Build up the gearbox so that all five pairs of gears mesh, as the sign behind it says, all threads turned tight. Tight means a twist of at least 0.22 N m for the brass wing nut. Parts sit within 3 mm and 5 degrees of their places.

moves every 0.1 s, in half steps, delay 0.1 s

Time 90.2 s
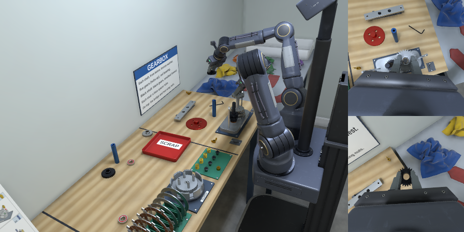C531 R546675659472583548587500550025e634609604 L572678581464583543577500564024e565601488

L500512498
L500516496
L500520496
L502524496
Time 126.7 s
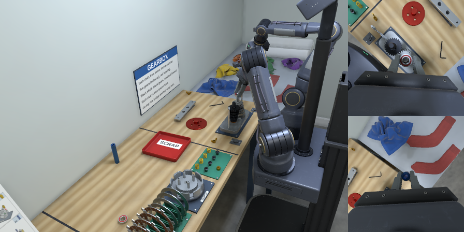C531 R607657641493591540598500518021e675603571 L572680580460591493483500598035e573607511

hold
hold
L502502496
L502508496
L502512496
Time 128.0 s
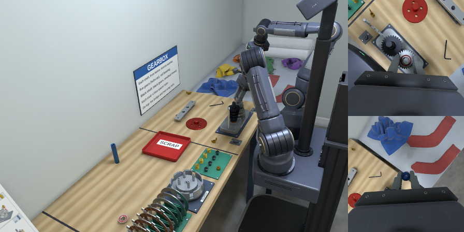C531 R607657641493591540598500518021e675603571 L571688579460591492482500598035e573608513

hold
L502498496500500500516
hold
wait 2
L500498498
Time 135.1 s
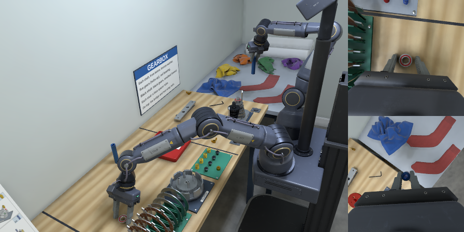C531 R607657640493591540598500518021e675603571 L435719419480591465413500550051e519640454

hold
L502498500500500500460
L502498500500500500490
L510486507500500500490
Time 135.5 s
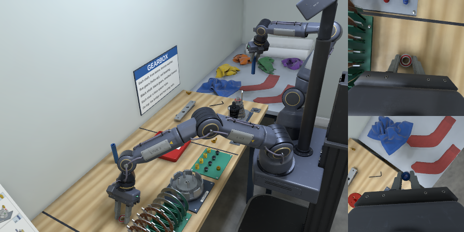C531 R607657640493591540598500518021e675603571 L435719419480591465413500550035e519640454

L521468520500502500490
L539452541500506502500
L559450563500508500500
L572456580500510500500
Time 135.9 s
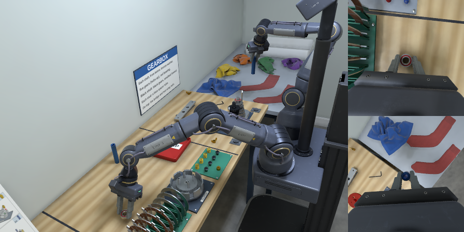C531 R607657640493591540598500518021e675603571 L438714423479591465414500552035e523633456

L578464586500510500500
L578468588500510500500
L580470588500510498500
L580472588500512498500
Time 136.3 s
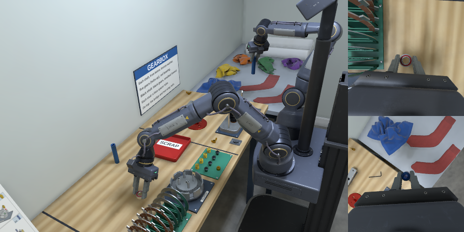C531 R607657641493591540598500517021e675603571 L453706440476591467418499557035e537617460

L580474586500512498500
L580472588500512500500
L580472588500512500500
L578474588502512498500
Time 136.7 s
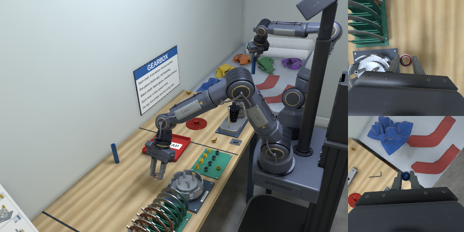C531 R607657641493591540598500518021e675603571 L469701458473591469423500564035e550607461

L578474588502514498500
L580472588500514498500
L580472586500514500500
L580472588500512500500
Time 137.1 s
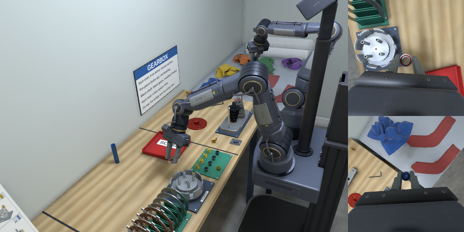C531 R607657641493591540598500518021e675603571 L484696476471591472430500571035e561603459

L578474586500512500500
L578474588500514498500
L578474586500514498500
L578474586500514498500
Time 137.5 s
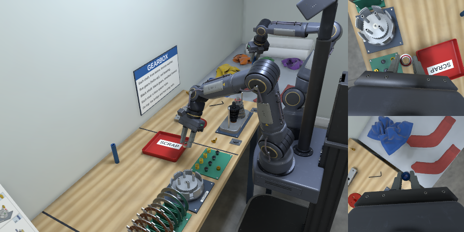C531 R607657641493591540598500518021e675603571 L502689496468591475438500579035e567601458

L578474588500514500500
L578474588500514500500
L578474586502512498500
L580472586502512498500
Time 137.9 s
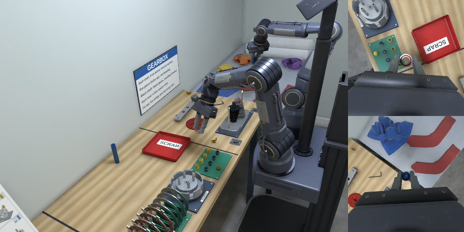C531 R607657641493591540598500518021e675603571 L518684514465591478446500584035e567600462

L580474588500512500500e501496544
L580474588500514500500
L576474586500512500500
L578474586500512498500
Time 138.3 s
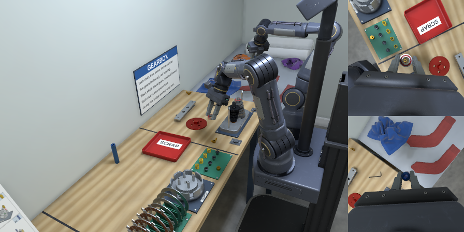C531 R607657641493591540598500518021e675604571 L532680530464591481453500588035e567600469

L578474586500512500500
L578478584502510500500
L580482586502510500500
L576492584500510500500
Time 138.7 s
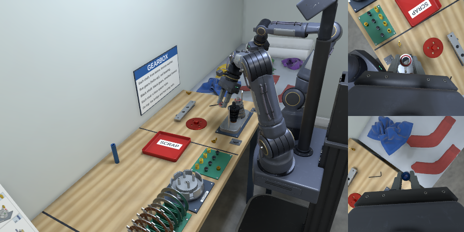C531 R607657641493591540598500518021e675604571 L548674548462591484460500592035e568600482

L574506582500508500500
L559522565500506500500
L535536537
L515534515
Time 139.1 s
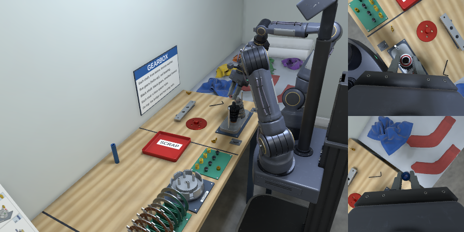C531 R608658641493591540598500518021e675604571 L562676564461591485465500594035e571602498

hold
L502504498
hold
hold
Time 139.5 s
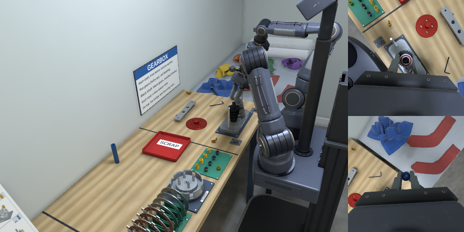C531 R607657641493591540598500518021e675604571 L564680567462591486465500594035e571603502

hold
hold
L498500494
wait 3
L500502498
L500508498
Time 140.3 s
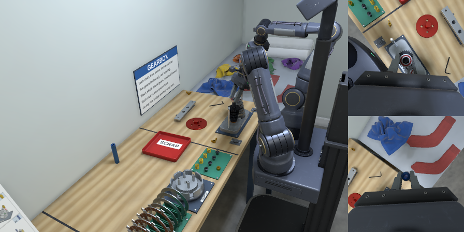C531 R607657641493591540598500518021e675604571 L564680566462591486465500594035e571603501

L498514496
L500518496
L500522498
L500526498
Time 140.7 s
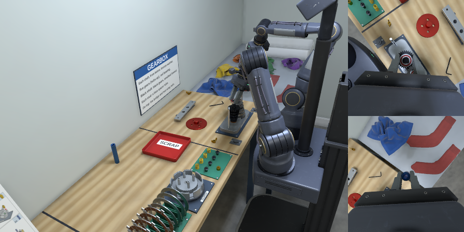C531 R607657641493591540598500518021e675604571 L564684566462591486465500594035e571604503

L500524498
L500516498
L500508496
hold
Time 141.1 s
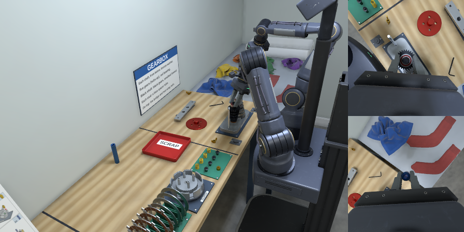C531 R607657641493591540598500518021e675604571 L564688566462591486465500594035e570604504

hold
hold
L500498498502500500510
L500498498502500500508
hold
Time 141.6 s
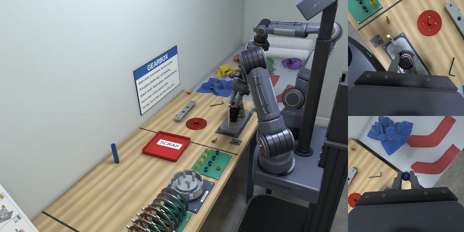C531 R607657641493591540598500518021e675604571 L564688566461591486465500594035e570604504

hold
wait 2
R495496486 L496486496
R483496465 L488460495
R468494439 L463444487
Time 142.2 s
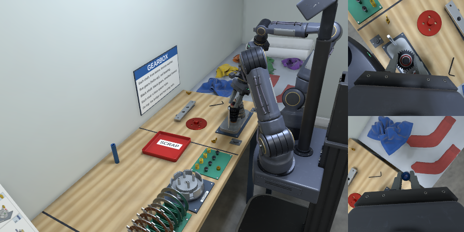C531 R607657640493591540598500517021e675604571 L564688566461591486465500594043e570604503

R456494418 L427448478498502502500
R449492408 L398466472498502504500
R447494404 L386484471498504506500
R445496402 L382494471500504506500
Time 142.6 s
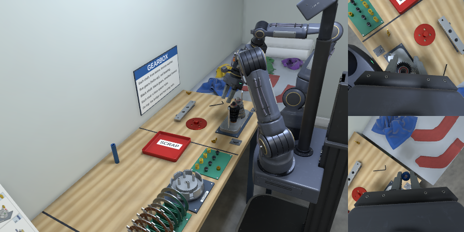C531 R599656626493591540598500518021e675604572 L551678563461591486466500594043e567603496

R445498402 L382500469498504506500
R449500408 L384502469498504506500
R452504412 L382504469499504508500
R461512427 L382504469499504508500
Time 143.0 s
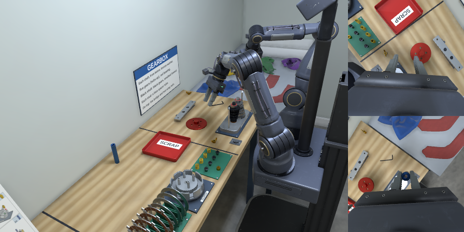C531 R588656607493591540598500518021e670603578 L527678557457589485469501595043e561604491

R474518450 L386504467497504508500
R486518471 L384504465497504508500
L386504463499504508500
L389504461499504508500
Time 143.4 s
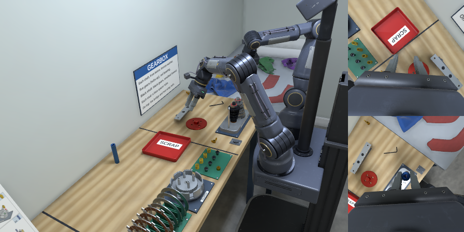C531 R582659596493591540598500517021e664602582 L502679551452587486472500596043e555605488

R502498498 L387504459499504508500
L389504457499504508500
L391506454497504508500
L389506450497506510500
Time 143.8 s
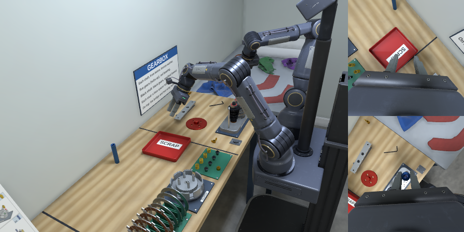C531 R582660595493591540598500518021e664602582 L479680543448584486474500597043e549608487

L394504448499506508500
L394504444499504508500
L396506440499504508500
L398506438499504508500
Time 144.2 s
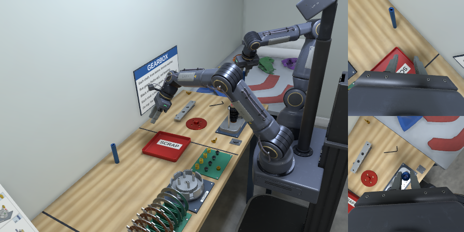C531 R582660595493591540598500518021e664602582 L457682532443581487477500597043e542613485

L403506436499504508500
L401506432499504508500
L403508434500504506500
L405510435500504506500
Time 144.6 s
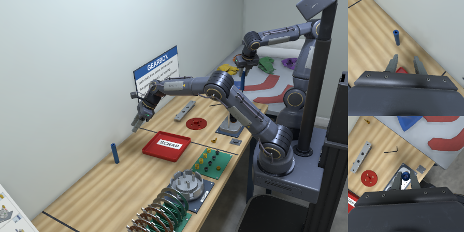C531 R582660595493591540598500518021e664602582 L436683519439578488480500598043e534619482

L408514439500502506500
L424520448500502506500
L449526464
L475522480
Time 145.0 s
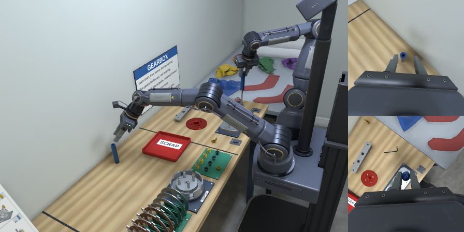C531 R581660595493591540598500518021e664602582 L416688506436576489482500598043e523631479

hold
L500502500
hold
hold
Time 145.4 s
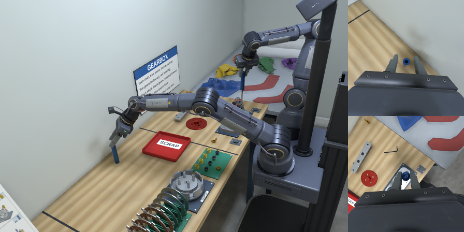C531 R582660595493591540598500518021e664602582 L413690504436576489482500598043e522632479

hold
L504496500
R504500502 L506496502
hold
L504498502
hold
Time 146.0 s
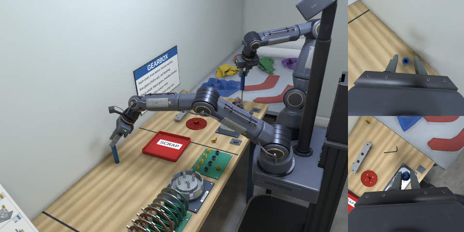C531 R582660596493591540598500518021e664602582 L414690505436576489482500598043e522632479

hold
R502500498 L502524500
R502502498 L502548500
R502510498 L502550500
R502516498 L500528498500500502500
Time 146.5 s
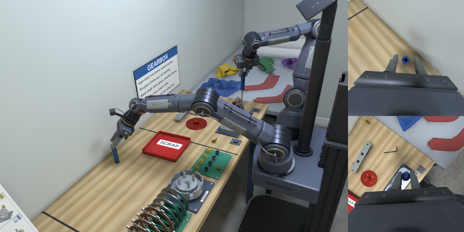C531 R582660595493591540598500518021e664602582 L414695505436576489482500598043e521633480

R502526500 L502510500
R502536500
R502556500 L502498500
R502572498
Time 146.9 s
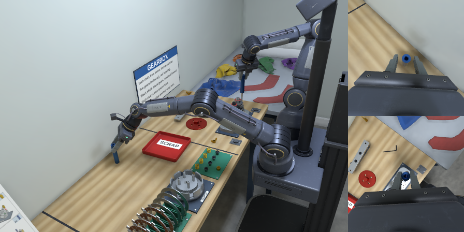C531 R582666595493591540598500518021e663602582 L414699505435575489482500598043e521634480

R502588498
R502592498
R504580500
R504562500
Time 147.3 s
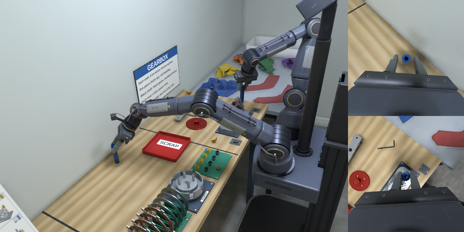C531 R582682595493591540598500517021e658601585 L414699505435575489482500598043e521634480

R502540498
R502524498
hold
hold
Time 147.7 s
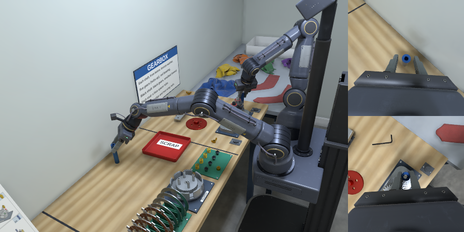C531 R582692595493591540598500518021e653601587 L414699505435575489482500598043e521634480

hold
R502498498500500500533 L502498500500500500460
L502498500500500500460
L502498500500500500460
R502498500
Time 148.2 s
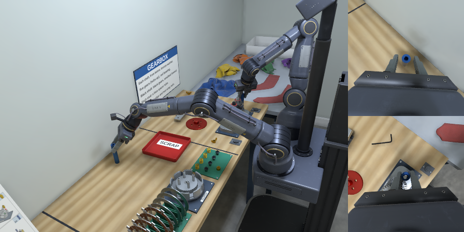C531 R582693595493591540598500518038e653601587 L414699505435575489482500598043e521634480

hold
L502498500500500500473
R502500500
hold
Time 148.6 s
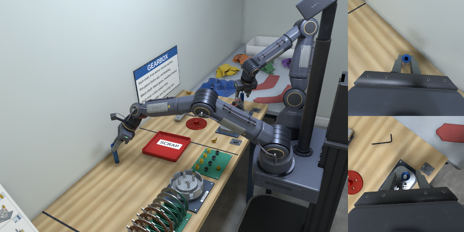C531 R582693595493591540598500518054e653601587 L414699505435575489482500598021e521634480

R502486500 L512486503
R502462500 L527466508
R499442512496496500500 L553450516
R491434533490490499500 L582446524
R484442551480484496500 L604452532
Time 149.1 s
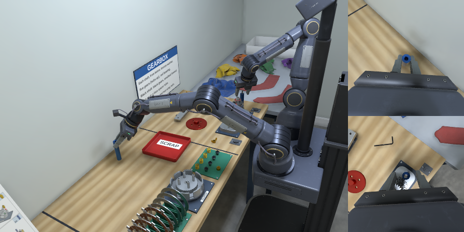C531 R581687596493592539598500519054e657601585 L418694507435575489483500598021e524629480

R482458557474480494500 L610460534
R480472559473478492500 L612466537
R482478557473476490500 L612468537
R482480555473476490500 L614466537
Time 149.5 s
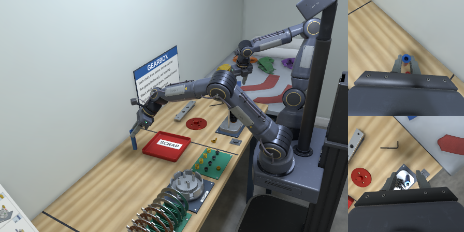C531 R578677607492597523595500531054e658601585 L439686513435575489483500598021e538615478

R482480553475476490500 L614468535
R484484547481480491500 L612470535
R487486539485484491500 L612470535
R492490525490490495500 L612468535
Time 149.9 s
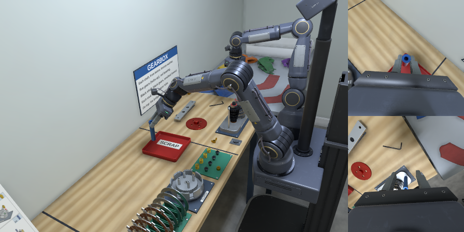C531 R573673619498600503589500547054e647603593 L465679522435575489483500598021e553605474

R497494512 L614468537
L612468535
L612468537
L610470534
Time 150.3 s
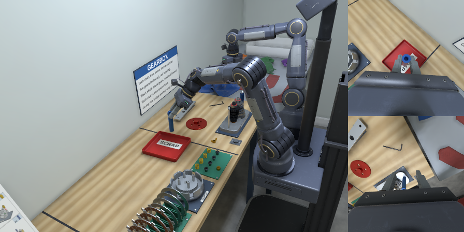C531 R572672622500600499587501549054e645603594 L485673528435575489483500598021e560602471

L612470537
L614468537
L614468537
L616468537
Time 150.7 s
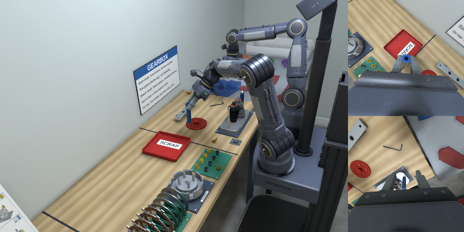C531 R572672622500600500587500549054e645603594 L509666536435575489483500598021e567600470

L614468537
L614470537
L612472537
L612476535
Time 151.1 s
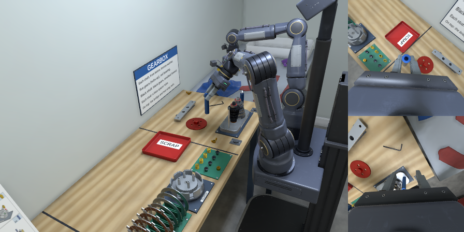C531 R572672622500600500587500549054e645603594 L529661543435575489482500598021e569599473

L608480534
L592490529
L567504519
L539512509
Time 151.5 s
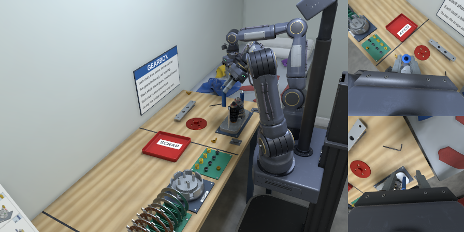C531 R573672622500600500587500549054e645603594 L550657550435575489482500598021e572599481

hold
hold
hold
hold
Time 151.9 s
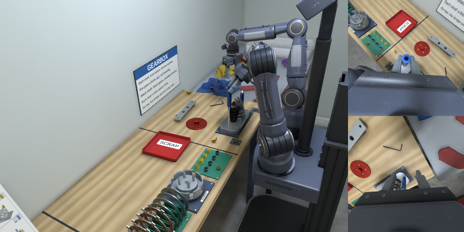C531 R572672622500600500587500549054e645603594 L555659551435575489482500598021e573599484

hold
hold
R498498496 L500500496
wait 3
L500500498
L500504498
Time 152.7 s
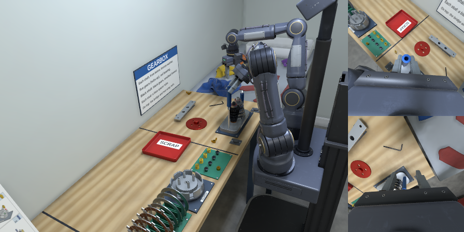C531 R572672621500600500587500549054e645603594 L555659551435575489482500598021e573599484

L500510498
L500516498
L500526498
L502538496
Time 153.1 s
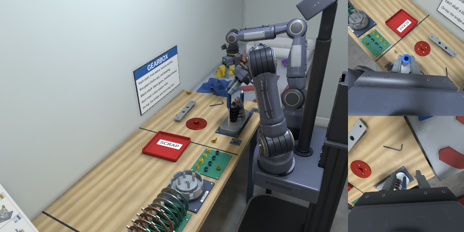C531 R572672621500600500587500549054e645603594 L555661551435575489482500598021e573599484

L502556496
L500574498
L500588498
L502590498
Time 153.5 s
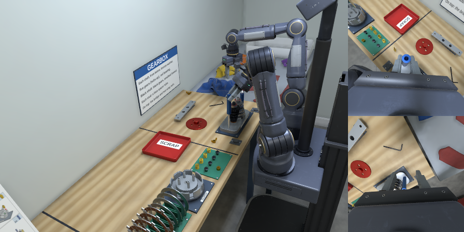C531 R572672621500600500587500549054e645603594 L555672551435575489482500598021e572599488

L502580496
L500564498
L500542498
L500524498
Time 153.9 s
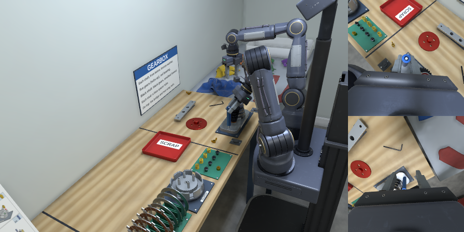C531 R572672621500600500587500549054e645603594 L555689551435575488482500598021e572601496

L500510498
hold
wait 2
L500498498500500500513
hold
